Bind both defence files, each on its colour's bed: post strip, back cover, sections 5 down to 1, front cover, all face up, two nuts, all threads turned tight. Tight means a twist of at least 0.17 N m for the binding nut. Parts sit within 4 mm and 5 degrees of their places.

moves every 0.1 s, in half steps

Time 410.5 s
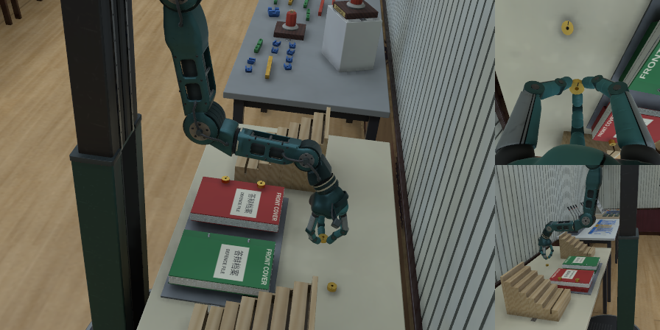C535 R566762552500600500409500541019t500482652i515509652m485509651e486694572

R444462504
R470480501
hold
hold
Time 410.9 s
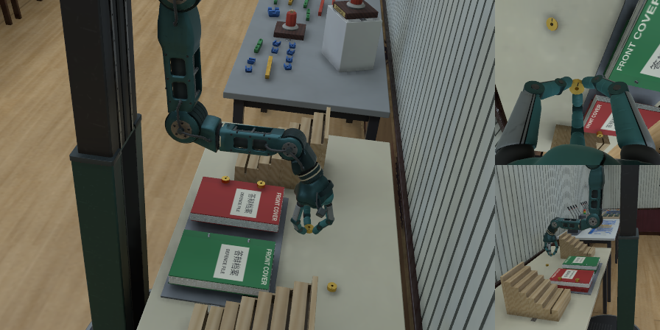C535 R558757552500600499409500541019t500482652i515509652m485509651e478695573

hold
R500500500
B493500500
B482500500
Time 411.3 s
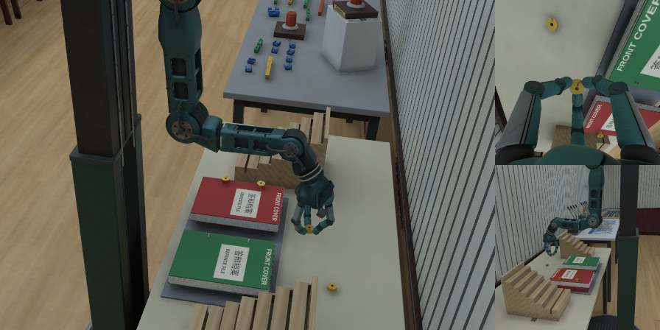C535 R558757552500600500409500541019t500482652i515509652m485509651e477695573

B468500500
B457500500
B447500499
B440500499
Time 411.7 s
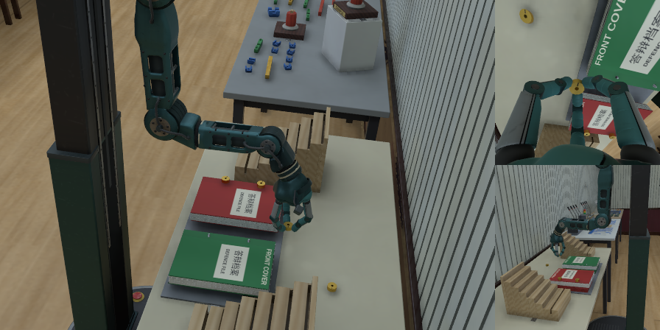C535 R541757555500600500409500541019t500482652i515509652m485509651e461695576

B435500499
B434500500
B435500500
B440500500
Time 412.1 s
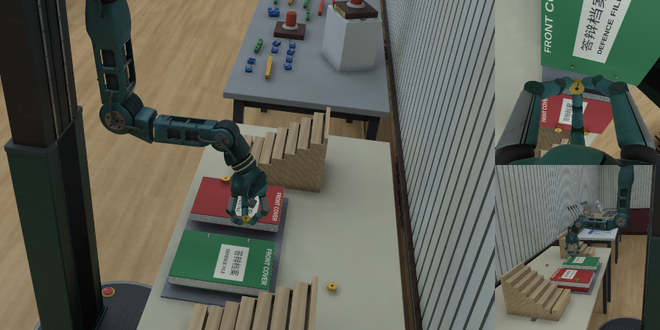C535 R514757559500600499409500541019t500482652i515509652m485509651e433695580

B448500500
B458500500
B469500500
B482500500
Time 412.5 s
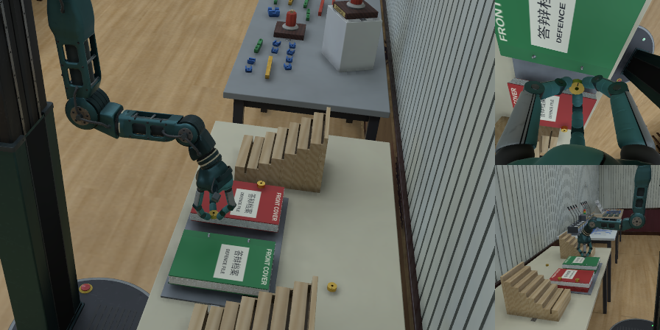C535 R495757562500600499409501541019t500482652i515509652m485509651e415695582

R506502500501500502500
hold
hold
R502502499
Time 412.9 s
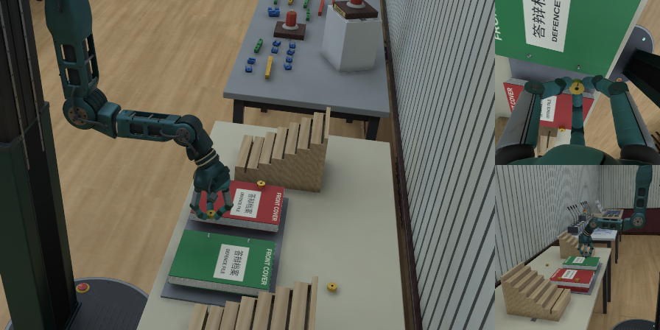C535 R494757562500600500409500541019t500482652i515509652m485509651e413695583

hold
hold
hold
hold
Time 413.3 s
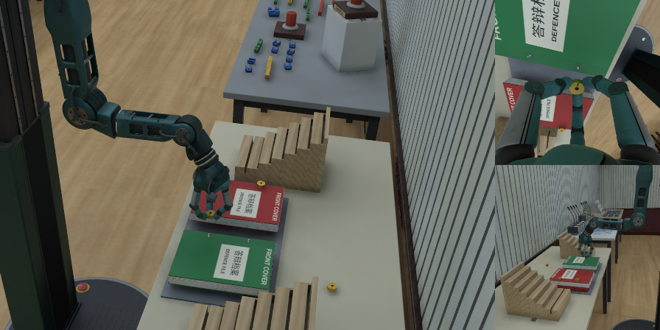C535 R494757562500600500409500541019t500482652i515509652m485509651e414695583

hold
R500510500
R498518501
R496524501
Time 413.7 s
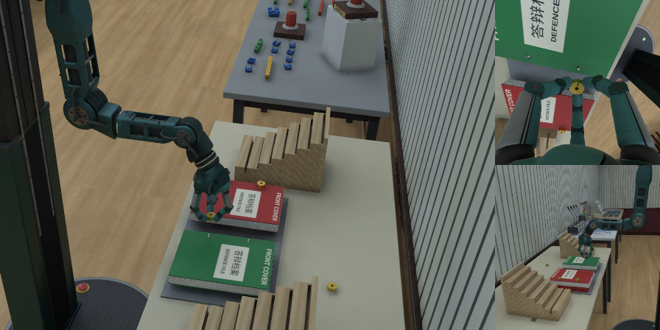C535 R494759562500600500409500541019t500482652i515509652m485509651e414695583

R498522501
R498518501
R500514500
hold
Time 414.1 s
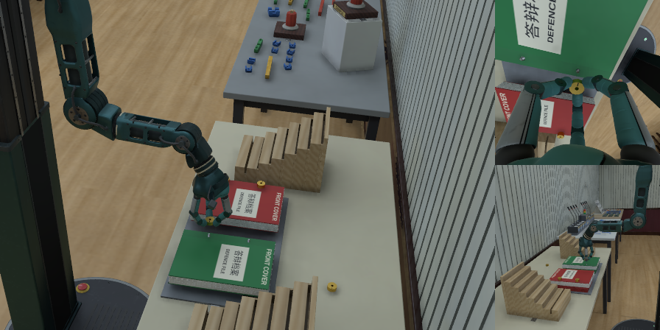C535 R493763562500600500409500541019t500482652i515509652m485509651e414695583

hold
hold
Ri488492493m511493494
R499502498
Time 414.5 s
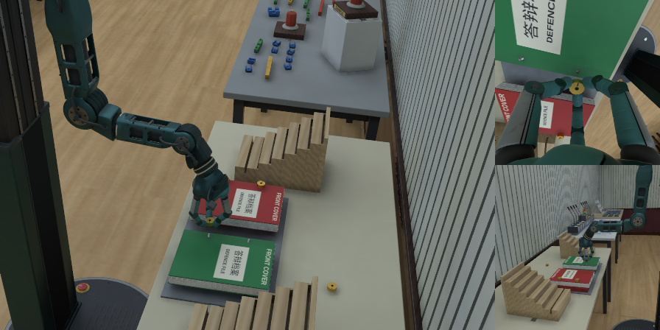C535 R493763562500600500409500541019t500482652i515509652m485509651e414695583

R500512494
R500522489
R499526487
R500524489
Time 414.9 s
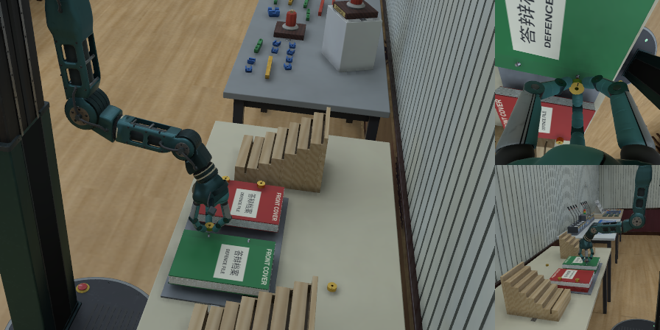C535 R493767560499600500409500541019t500482652i515509651m485509651e415695582

R500516494
R501508497
R500506500500506500500i488492494m511493495
R500504500500512500500i488492494m511492495
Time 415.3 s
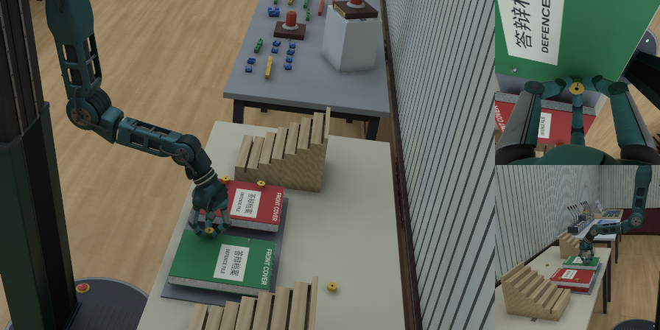C535 R493770559499600500409500542019t500482652i515509651m485509651e416694582

R500502500500522500500i488492494m511492495
R500502500500534500500i488492493m511492494
R501502502500556500500i488492493m511492494
R503500501500576500500i488492493m511492494
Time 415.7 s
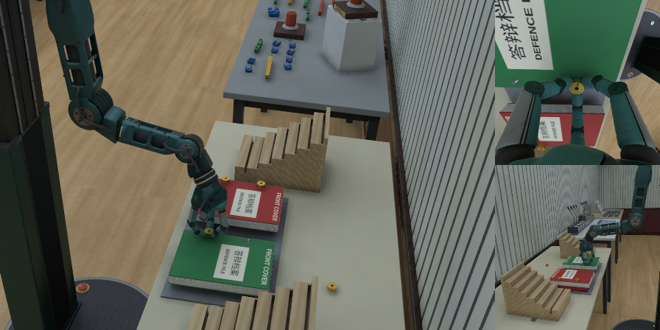C535 R493771559499600500423499564019t500482652i515508652m485509652e418694582

R503498501500592500500i489492494m511492494
R503500503498602501500m511492494
R501500504498608501500m511492494
R500500504500608500500i489492493m510492494
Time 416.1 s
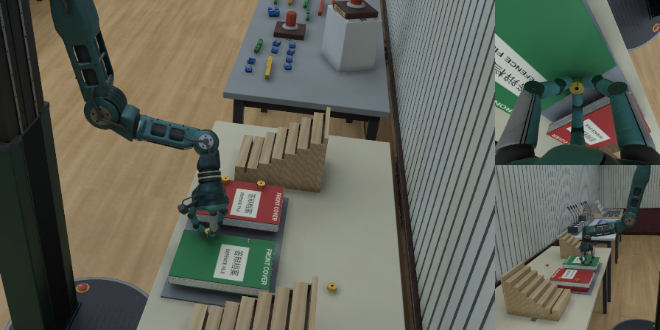C535 R493771560500600500483500599019t500481652i515508652m485509652e428693582

R499500503500608500500i489492493m510492494
R500500500500608500500i489493494m510492494
R501500497501608502500i489493494m510492494
R503500497501608502500i489493494m510492494
